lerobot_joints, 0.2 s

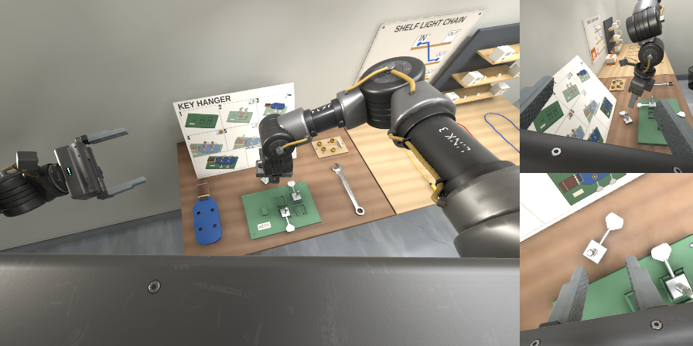R joints 81 2 -117 99 -67 -33 8, 481 -39 103, 35 0 -94, 1 -100 0, 42. L joints -30 58 23 130 -32 28 -147, 379 296 356, 47 -88 -7, -83 -41 -39, 110. Torso joints 885. Base. Camera 117 1 743, 50 0 -87, 1 -100 0
{"right_j1.pos": 81.1, "right_j2.pos": 1.6, "right_j3.pos": -116.8, "right_j4.pos": 99.3, "right_j5.pos": -67.4, "right_j6.pos": -33.2, "right_j7.pos": 7.7, "right_grip.pos": 38, "left_j1.pos": -30.0, "left_j2.pos": 58.1, "left_j3.pos": 23.5, "left_j4.pos": 129.8, "left_j5.pos": -32.0, "left_j6.pos": 27.9, "left_j7.pos": -146.9, "left_grip.pos": 100, "t1.pos": 884.6, "forward.pos": 0.0, "left.pos": 0.0, "turn_left.pos": 0.0}

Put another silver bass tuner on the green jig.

{"right_j1.pos": 80.7, "right_j2.pos": -0.8, "right_j3.pos": -116.1, "right_j4.pos": 94.6, "right_j5.pos": -66.7, "right_j6.pos": -31.7, "right_j7.pos": 5.4, "right_grip.pos": 38, "left_j1.pos": -29.9, "left_j2.pos": 58.1, "left_j3.pos": 23.4, "left_j4.pos": 129.9, "left_j5.pos": -32.0, "left_j6.pos": 27.8, "left_j7.pos": -146.8, "left_grip.pos": 100, "t1.pos": 884.6, "forward.pos": 0.0, "left.pos": 0.0, "turn_left.pos": 0.0}
